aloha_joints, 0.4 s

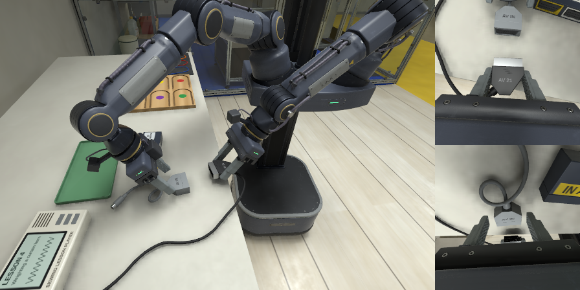R joints 34 63 -20 38 19 92 29, 495 -500 845, -13 48 -87, -96 -26 0, 65. L joints -37 85 18 62 -35 19 -8, 451 -360 834, 17 -59 -79, -96 -27 0, 51. Torso joints 532. Camera 890 -399 1284, -76 5 -64, 4 100 2
[-0.649, 1.475, 0.322, 1.083, -0.618, 0.323, -0.140, 0.46, 0.593, 1.107, -0.356, 0.669, 0.331, 1.598, 0.511, 0.59, 0.532]

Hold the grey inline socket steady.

[-0.652, 1.473, 0.318, 1.084, -0.617, 0.323, -0.134, 0.37, 0.594, 1.110, -0.355, 0.671, 0.332, 1.595, 0.510, 0.59, 0.532]
